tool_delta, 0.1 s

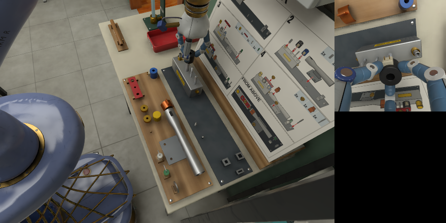R 80 466 483, 0 100 0, 33 0 94, 29, tips 0 -21 147, 19 11 146, -21 12 146. Base. Camera 593, 2 87 50, 100 -2 0

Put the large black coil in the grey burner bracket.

R501499504500500500485t500511496i488492494m512492494
